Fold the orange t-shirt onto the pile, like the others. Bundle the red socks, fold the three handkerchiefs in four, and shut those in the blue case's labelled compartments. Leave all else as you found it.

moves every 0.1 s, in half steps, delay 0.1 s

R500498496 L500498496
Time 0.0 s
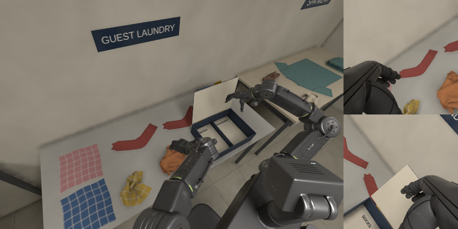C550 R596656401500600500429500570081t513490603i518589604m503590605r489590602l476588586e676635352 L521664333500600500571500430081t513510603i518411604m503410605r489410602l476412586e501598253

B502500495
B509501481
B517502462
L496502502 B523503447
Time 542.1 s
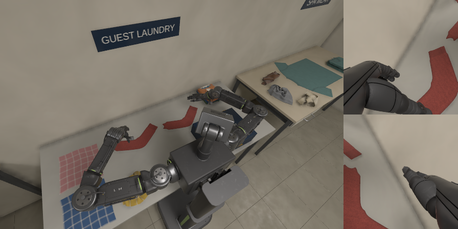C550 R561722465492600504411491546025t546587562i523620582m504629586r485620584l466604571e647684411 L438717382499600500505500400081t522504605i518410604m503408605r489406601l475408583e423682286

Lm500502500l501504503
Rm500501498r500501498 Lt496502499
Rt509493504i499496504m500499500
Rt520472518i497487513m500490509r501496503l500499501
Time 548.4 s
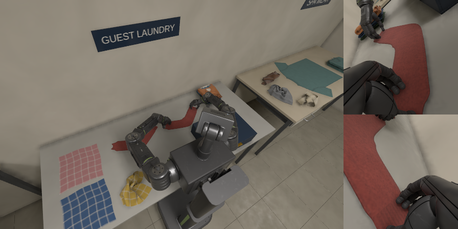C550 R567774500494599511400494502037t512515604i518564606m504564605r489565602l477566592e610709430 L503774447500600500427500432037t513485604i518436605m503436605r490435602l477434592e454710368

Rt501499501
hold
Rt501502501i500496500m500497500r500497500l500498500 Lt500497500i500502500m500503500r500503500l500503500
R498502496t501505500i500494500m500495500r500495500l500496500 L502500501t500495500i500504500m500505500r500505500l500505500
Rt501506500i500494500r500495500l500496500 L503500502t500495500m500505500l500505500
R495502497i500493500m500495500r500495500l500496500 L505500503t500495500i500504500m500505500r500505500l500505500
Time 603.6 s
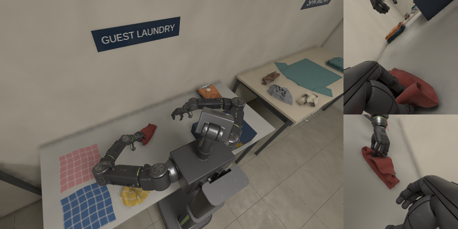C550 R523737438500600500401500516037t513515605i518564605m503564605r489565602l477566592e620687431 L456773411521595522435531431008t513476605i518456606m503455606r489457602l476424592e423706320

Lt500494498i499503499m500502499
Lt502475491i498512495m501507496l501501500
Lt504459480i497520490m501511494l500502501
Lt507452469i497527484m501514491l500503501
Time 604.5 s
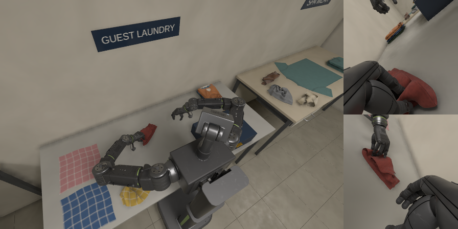C550 R523737438500600500401500516037t513515605i518564605m503564605r489565602l477566592e620687431 L456773411521595522435531431002t513472605i518458606m504458606r489461603l476427592e423706320

L503490502492500507500m501515491
L506480506485498514500i496528483
L509470512476496521500e493424549
L512462519472492525500
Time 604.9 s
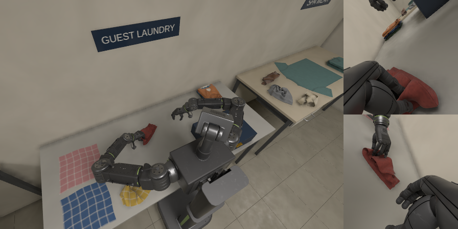C550 R522737438500600500401500516037t513515605i518564605m503564605r489565602l477566592e620687431 L457771411516597517434523429001t514472605i518458606m503458606r489461603l477427592e423703322

L515460522469490526500
L515462525469486526500
L516464528469486526500
L516468532469484526500e533438582
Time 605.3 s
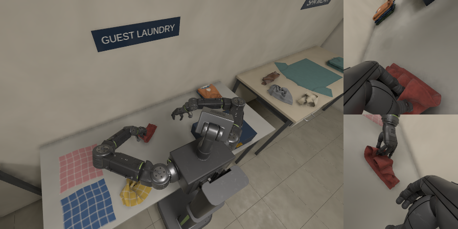C550 R523737438500600500401500516037t513515605i518564605m503564605r489565602l477566592e620687431 L459765415500600499437499422001t513472605i518458606m503458606r489461603l477427592e423687334

L518474533468482523500e539456580
L518482536468480523500
L520488537467480520500
L520494537467482520500
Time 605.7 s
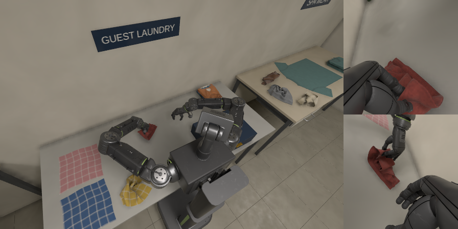C550 R523737438500600500401500516037t513515605i518564605m503564605r489565602l477566592e620687431 L461761420487597479447475419001t513472605i518458605m503458606r489461603l477427592e430678348

L519500534467484520500
L517506531467484520500
L516512528466486519500
L514518524465488517500
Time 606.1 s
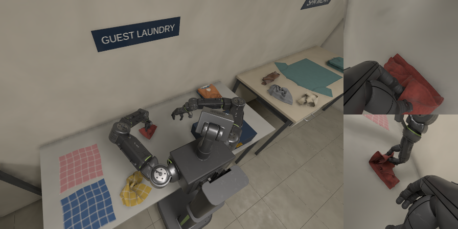C550 R523737438500600500401500516037t513515605i518564605m503564605r489565602l477566592e620687431 L464761426478587455462450422001t513472605i518458605m503459606r489461603l477427592e443677365

L513524521465490517500
Re497498501 L510526515468494516500e572558556
L507524508474496513500
L503516502483498509500
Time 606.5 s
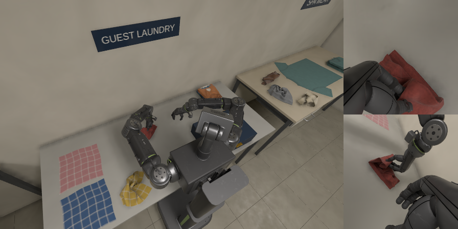C550 R523737438500600500401500516037t513515605i518564605m503564605r489565602l477566592e620687431 L466765430474574438471432433001t513472605i518458605m503459605r489461603l477427592e456686375

hold
hold
hold
hold
hold
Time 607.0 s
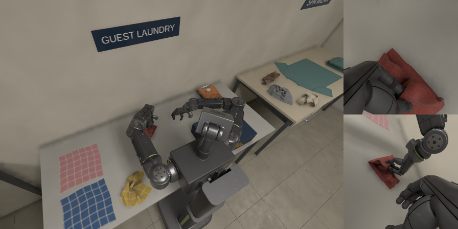C550 R523737438500600500401500516037t513515605i518564605m503564605r489565602l477566592e620687431 L466766430472571435472430435001t513472605i518458605m503459605r489461603l477427592e458687377

hold
L498500496
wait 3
L503502502
L508504507
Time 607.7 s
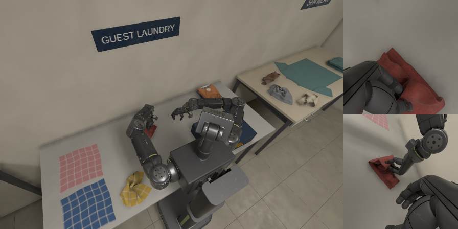C550 R523737438500600500401500516037t513515605i518564605m503564605r489565602l477566592e620687431 L466766430472571435472430435001t513472605i518458605m503459605r489461603l477427592e458688377

L509508512
L509508512
L507504508
L503502502500500500500
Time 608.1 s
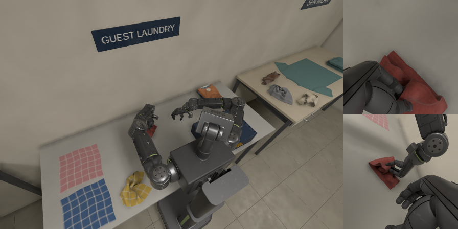C550 R523737438500600500401500516037t513515605i518564605m503564605r489565602l477566592e620687431 L467768432472571435472429435001t513472605i518458605m503459605r489461603l477427592e461690378

hold
hold
hold
L499496495t507454470i496527484
L500494493503502499500t504464481i498516492m500505497r499494501l500497499
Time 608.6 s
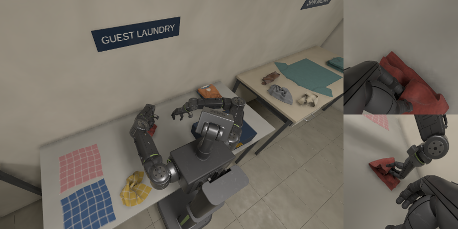C550 R523737438500600500401500516037t513515605i518564605m503564605r489565602l477566592e620687431 L468768432472571435472429435001t513472605i518458605m503459605r489461603l477427592e462691379

L498492492505502499500t500497500i500486503m499479503r498473504l500492497
L498490492506502497500t500531500i500462501m500459501r499459502l499488495
L496490491506500497500t500540498i500457498m501457498r499461499l500489495
L498492492506502497500t500541497i500464496m502468496r500474496
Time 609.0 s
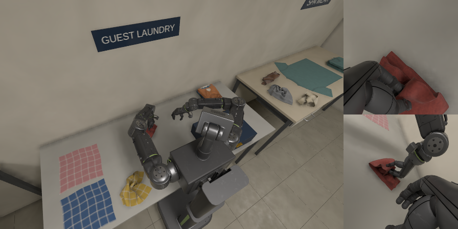C550 R523737438500600500401500516037t513515605i518564605m503564605r489565602l477566592e620687431 L467767432472572437471431434016t513472605i518445608m502442608r487440607l476421590e460689377

L498494492506502497500t500519496i500480495m502479495r503484496l501496498
L498498492t500505499i500487496m502484496r503486495
R498500499 L496498491504500498500i500490496m502486497r503488496
L496498491504500498500i499492497m501489498r502490497
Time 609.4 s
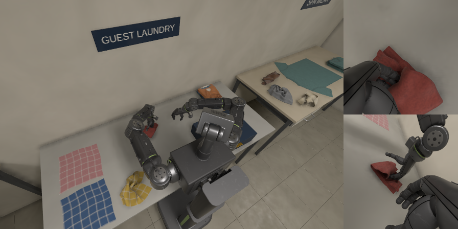C550 R523737438500600500401500516037t513515605i518564605m503564605r489565602l477566592e620687431 L467765431473576441469435431081t513510603i518412604m504412604r490412602l477414587e455686375

L497498489505502496500
L499498490505502496500i499498499m500493499r500496499
L499498490504502498500i500501500m500495500r499499499e485502487
L496498491504502498500i500504502r499501500e483506486
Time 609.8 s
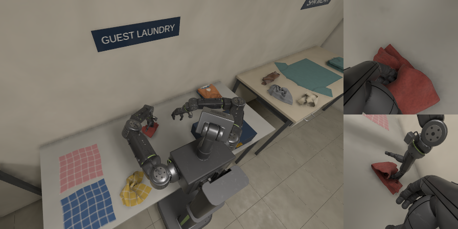C550 R523737438500600500401500516037t513515605i518564605m503564605r489565602l477566592e620687431 L467765430474578444467438429081t513509604i517406602m504407603r491406600l477414587e452684373

L496496491504502498500i500505503m500498501r499502501e483506486
L497496489504502498500m499500501r499504502
L497496489505502499500m499501501r499505502
L497496489506502497500i501502501m499503501
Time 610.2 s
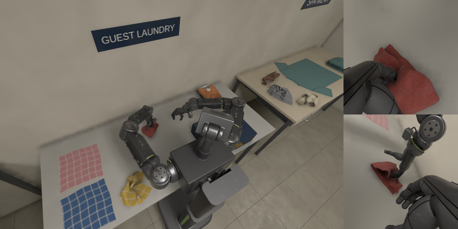C550 R523737438500600500401500516037t513515605i518564605m503564605r489565602l477566592e620687431 L466764429474580446466440427081t513509604i517411604m504406604r490408601l477414587e449684370

L494496490m500503501
L496494491505500496500m500504501
L496494491505500496500
L496496491506502497500m500503500
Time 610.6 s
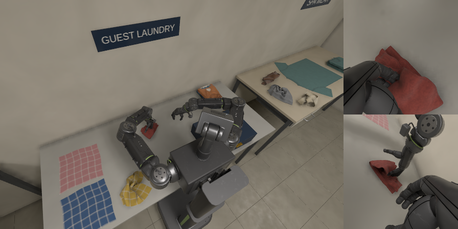C550 R523737438500600500401500516037t513515605i518564605m503564605r489565602l477566592e620687431 L465764428475582449464443426081t513509604i518412605m503409605r489411602l477414587e447683369

L498498492
hold
hold
hold
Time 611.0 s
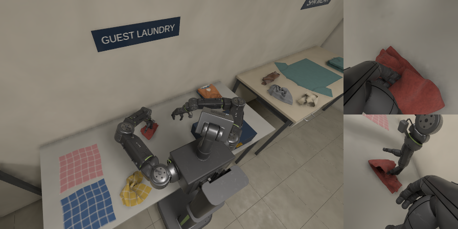C550 R523737438500600500401500516037t513515605i518564605m503564605r489565602l477566592e620687431 L465763427476584451463446425081t513509604i518412605m503412605r489411602l477414587e444683367

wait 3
L500490500504500498500t500493501i500505501m500506500r500506500l500504502
L499482502509502496500i500510501m500511500r500511500
L496472502517504491500t500493500i500505500m500505500r500505500
L493470500523506488500t500496500i500503500m500505500r500505500
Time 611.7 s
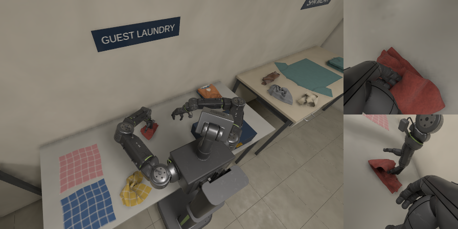C550 R523737438500600500401500516037t513515605i518564605m503564605r489565602l477566592e620687431 L465762427477585453462447424074t513504605i518418606m503417605r489417602l477416588e444682366

L490474494530506485500t499500500i500498500m500501500r500504500l500502501
L489480487531508483500t500488501i499507501m500506500r500507500l500506503
L488488481532508481500t500498500i500501500m500502500r500501500l500498499e453502438
L487494479532508481500t500493500i500502500m500502500r500502500l500501501
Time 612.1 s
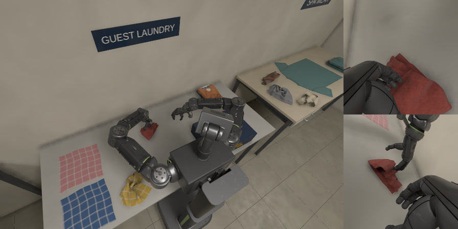C550 R523737438500600500401500516037t513515605i518564605m503564605r489565602l477566592e620687431 L464758427483594470454466418061t513497605i518422606m503423605r489424602l476421590e434681355

L486502476532506481500t501478498i500510500m500506500r500498500
L486510473530506480500t500501500i500499500m500499500
L486514473530508480500t500507499i500499499l500502501
L485518470530508480500
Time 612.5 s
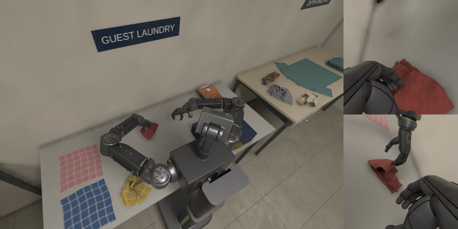C550 R523737438500600500401500516037t513515605i518564605m503564605r489565602l477566592e620687431 L462758425492599487448485416044t513484605i518428606m503427605r489423602l476420590e429683347

L484518472530508480500
L486520473530508480500t500503500
L489526480526506483500
L494536487521504487500
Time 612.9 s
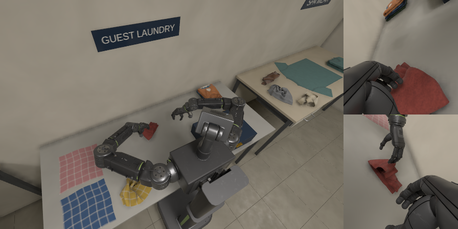C550 R522737438500600500401500516037t513515605i518564605m503564605r489565602l477566592e620687431 L460761421504600505444507418063t513498604i518423605m503423605r489423602l476421590e424691335

L497542494516502488500
L499546497513502489500
L500540500511502493500
L501530498510502494500
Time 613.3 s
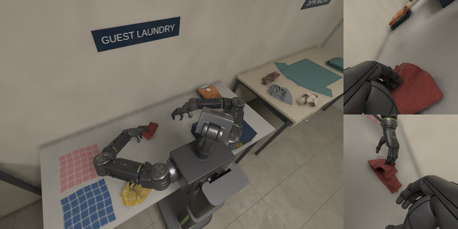C550 R522737438500600500401500516037t513515605i518564605m503564605r489565602l477566592e620687431 L459769420513598517443521421063t513499605i518423605m503423605r489423602l476422590e424703328

L501516498
hold
hold
hold
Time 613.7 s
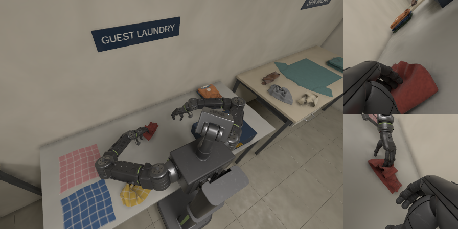C550 R523737438500600500401500516037t513515605i518564605m503564605r489565602l477566592e620687431 L459772420515597520443525422063t513499605i518423605m503423605r489423602l476422590e425706327

hold
L504502500t500498500i500504500m500503500r500503500l500502501
L505502503501500498500t500495500i500506500m500505500r500505500l500505501
L506502506504500498500t500495500i500506500m500505500r500505500
L506502506t500495500i500506500m500505500r500505500l500506500
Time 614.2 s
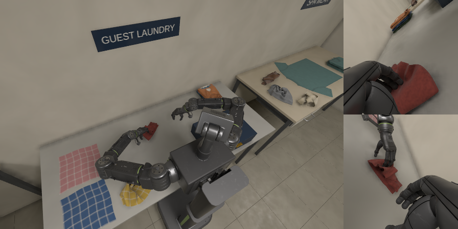C550 R522737438500600500401500516037t513515605i518564605m503564605r489565602l477566592e620687431 L459772420515597520443525422058t513497604i518427605m503426605r489426602l477425592e425706328

L506502506504500498500t500495500i500506500m500505500r500505500l500505500
L506504506504500498500t500495500i500505500m500505500r500505500l500506500
L506504506505500496500t500495500i500505500m500505500r500505500l500506500
L507504504505500496500t500495500i500505500m500505500r500505500l500506500
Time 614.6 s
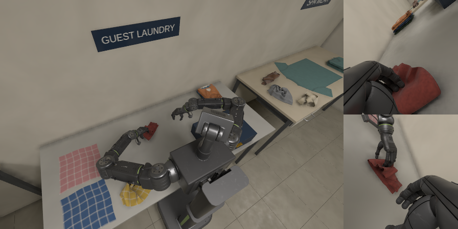C550 R522737438500600500401500516037t513515605i518564605m503564605r489565602l477566592e620687431 L460772422517596523443528423047t513492604i518433605m503432605r489432602l477433592e425708328

L507504504506500494500t500495500i500505500m500505500r500505500l500506500
L506504506507500495500t500494500i500505500m500505500r500505500l500506500
L506504506507500495500t500495500i500505500m500505500r500505500l500506500
L506506506507498495500t500495500i500505500m500505500r500505500l500505500
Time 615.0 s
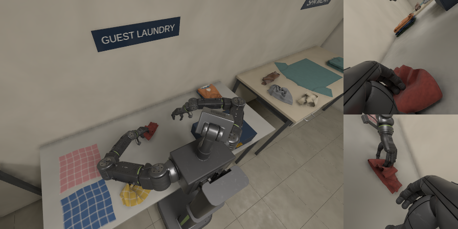C550 R522737438500600500401500516037t513515605i518564605m503564605r489565602l477566592e620687431 L461772423519595526444532424036t513487604i518439605m503437605r489438602l476440592e426710328

L507506504510500494500t500496500i500505500m500505500r500505500l500505500
L507506504511500493500t500496500i500505500m500505500r500505500l501505500
L507506504513500489500t500496500i500505500m500505500r500505500l501505500
L506506506513500489500i500505500m500505500r500505500l500505500
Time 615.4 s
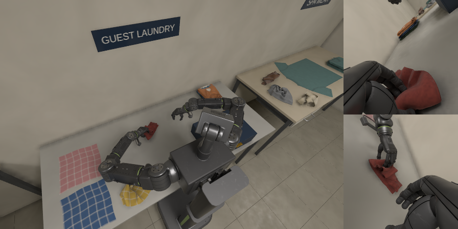C550 R523737438500600500401500516037t513515605i518564605m503564605r489565602l477566592e620687431 L462773424523592531445539426025t513481604i518444605m503443605r489443602l477446592e428715326

L506506506512500491500t500497501i500505500m500505500r500505500l500505500
L507504504t500498501i500506500m500505500r500505500l500505500
Lt500497501i500506500m500505500r500505500l500505500
Lt500496500i500506500m500505500r500505500l500505500
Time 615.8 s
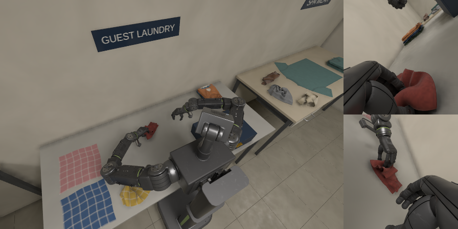C550 R522737438500600500401500516037t513515605i518564605m503564605r489565602l477566592e620687431 L462773425527589536447545428017t513478604i518449606m503448605r489448602l477452592e429719325

Lt500495500i500507499m500505500r500506500l500505500
Lt500494500i500508499m500506500r500506500l500505500
Lt500496500i500509499m500506500r500506499l500505500
Lt500499499i500508498m500507499r500507499
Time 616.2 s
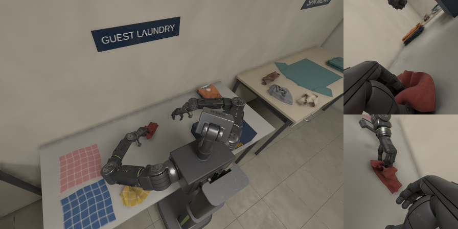C550 R523737438500600500401500516037t513515605i518564605m503564605r489565602l477566592e620687431 L463772425527589536447545428011t513476605i518453607m503452607r489454603l476458592e429719325

Lt500499499i499509497m500504499r500507499
Lt502477493i498512495m501507496r501506499
Lt505461482i498519491m501510494
Lt508450470i497524485m501513492
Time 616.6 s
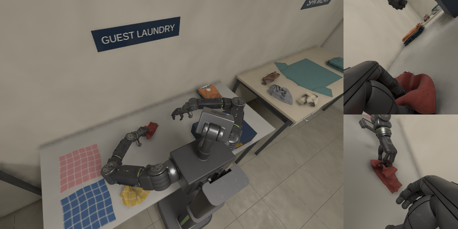C550 R523737438500600500401500516037t513515605i518564605m503564605r489565602l477566592e620687431 L463772425527589536447545428006t512476605i517458605m504457604r489459603l476460592e429719325

Li498525485r502508496
Li498527484
Lm500513493
Lt507455470r501507496
Li497529483m500514493
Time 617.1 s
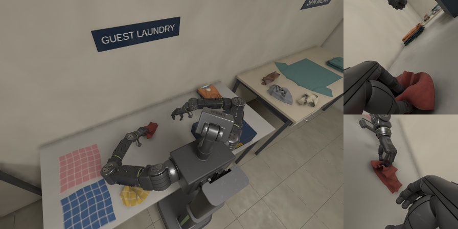C550 R523737438500600500401500516037t513515605i518564605m503564605r489565602l477566592e620687431 L463772425527589536447545428004t513472604i518456606m504456605r490459603l476460592e429719325

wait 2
Lr502506497
Lt508454469
L502500501495500504500
L505494503488498509500i496529483m501515492e487462522
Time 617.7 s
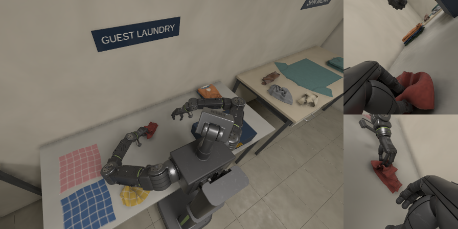C550 R523737438500600500401500516037t513515605i518564605m503564605r489565602l477566592e620687431 L463772425527589536447545428003t513472605i518456606m504456605r490460602l476460592e429719325

L508486507481498517500r501505497
L508478509475498520500e479406557
L509472512473498523500
L510470515470496524500
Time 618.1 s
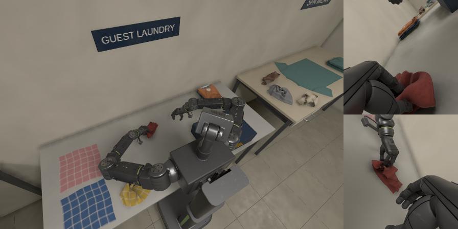C550 R522737438500600500401500516037t513515605i518564605m503564605r489565602l477566592e620687431 L463771426519594528445534424003t513472605i518456606m503457605r490461601l476460592e426710330

L512470519469496526500
L513470521469496526500i495530482
L514472524469496526500t507454469
L514474527471494527500e543430578
